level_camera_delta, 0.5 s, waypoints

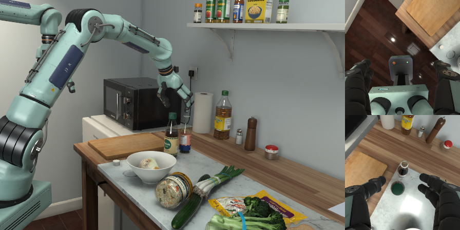R 36 312 1458, 30 86 40, 84 -4 -54, 84, tips 0 -54 176, 15 53 178, -15 53 178. L -495 241 1383, 0 100 0, 98 0 -20, 152, tips 0 92 177, 15 -91 178, -15 -91 178. Camera 554, 1 24 97, 100 -5 0

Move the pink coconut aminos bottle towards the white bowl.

R513498516505517501499t500500500i500500500m500500500 L500500500
